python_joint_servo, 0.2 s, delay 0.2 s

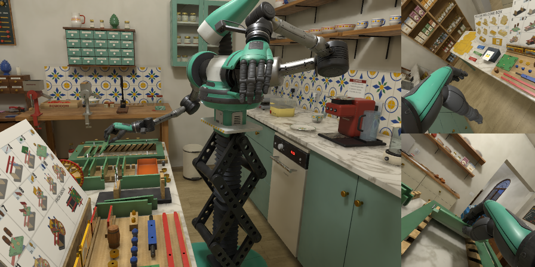R joints -7 47 -23 111 -45 -42 89, 505 -301 951, 66 -15 -74, 73 -12 67, 2, tips 14 39 124, 23 56 126, 6 56 125, -10 43 56, -22 42 51. L joints 76 131 -51 123 85 -83 52, 235 567 1279, 1 0 -100, -57 -82 -1, 96, tips 15 12 123, 21 -106 124, 4 -106 125, -13 -107 122, -28 -104 102. Torso joints 380. Base. Camera 613 1180 1366, -37 -89 -25, -92 38 2
right.servo_j([-0.118, 0.815, -0.406, 1.937, -0.788, -0.731, 1.548])
right.gripper.move(0.002)
right.move_thumb(0.014, 0.039, 0.124)
right.move_index(0.023, 0.056, 0.126)
right.move_middle(0.006, 0.056, 0.125)
right.move_ring(-0.010, 0.043, 0.056)
right.move_little(-0.022, 0.042, 0.051)
left.servo_j([1.321, 2.295, -0.893, 2.146, 1.481, -1.446, 0.902])
left.gripper.move(0.096)
left.move_thumb(0.015, 0.012, 0.123)
left.move_index(0.021, -0.106, 0.124)
left.move_middle(0.004, -0.106, 0.125)
left.move_ring(-0.013, -0.107, 0.122)
left.move_little(-0.028, -0.104, 0.102)
torso.move(0.380)
base.move(0.000, 0.000, 0.000)

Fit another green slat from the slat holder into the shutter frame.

right.servo_j([-0.111, 0.794, -0.407, 1.909, -0.816, -0.716, 1.567])
right.gripper.move(0.000)
right.move_thumb(0.017, 0.052, 0.119)
right.move_index(0.022, 0.049, 0.123)
right.move_middle(0.006, 0.050, 0.122)
